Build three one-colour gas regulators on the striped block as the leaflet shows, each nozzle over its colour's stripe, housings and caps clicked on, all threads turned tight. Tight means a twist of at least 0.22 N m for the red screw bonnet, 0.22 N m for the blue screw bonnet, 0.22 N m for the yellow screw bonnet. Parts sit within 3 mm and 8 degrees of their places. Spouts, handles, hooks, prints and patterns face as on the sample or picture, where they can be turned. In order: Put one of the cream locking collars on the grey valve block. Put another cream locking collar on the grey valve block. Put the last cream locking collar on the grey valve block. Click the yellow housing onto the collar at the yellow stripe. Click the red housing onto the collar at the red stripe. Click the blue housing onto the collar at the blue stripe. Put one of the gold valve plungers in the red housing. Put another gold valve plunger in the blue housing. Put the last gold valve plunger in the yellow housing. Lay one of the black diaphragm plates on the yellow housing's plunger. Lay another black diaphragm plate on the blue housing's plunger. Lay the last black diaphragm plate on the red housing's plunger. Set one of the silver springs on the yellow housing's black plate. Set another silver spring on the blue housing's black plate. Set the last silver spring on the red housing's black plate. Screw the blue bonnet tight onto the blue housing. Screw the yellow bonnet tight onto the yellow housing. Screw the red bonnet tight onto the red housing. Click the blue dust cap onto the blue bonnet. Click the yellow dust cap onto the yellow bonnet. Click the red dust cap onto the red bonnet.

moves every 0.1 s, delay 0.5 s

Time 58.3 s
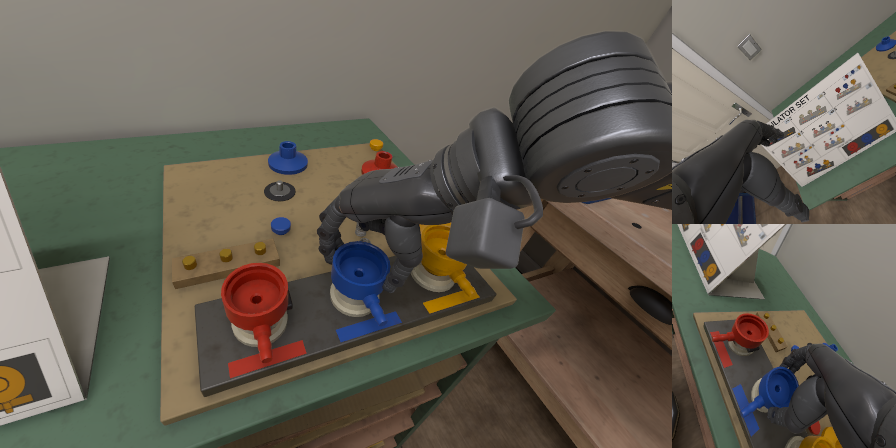C543 R511566305499600500419499558052t514514624i524582625m506581625r490543556l478541551e609534296 L386504241500600500536500407096t515512623i521394624m504394625r487393622l472396602e391510163 E478530

Ri499501500m500501500
Rt500499500i499501500m500501500
R501499499t500498500i500502500m500501500
Rt500494500i500505500m500505500r500499501l500499501
Rt501488500i500511500m501512500r500499504l500499504
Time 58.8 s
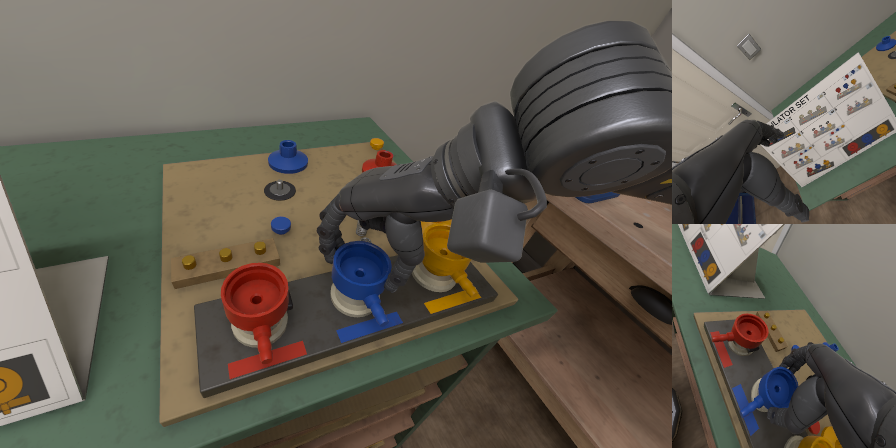C543 R512565305500600499419500558054t514513624i524582625m506582625r490543556l478541551e609533296 L386504241500600500536500407096t515512623i521394624m504394625r487393622l472396602e391509163 E478530

Rt501490500m501513500l500499503
Rt501495500i500504500m501506500r500499507l501499506
R501498500i500498500m500499500
R501490500t500501500i500497500m500495500r500499505
R501480500r500500502l500500502
R500476499i500499500
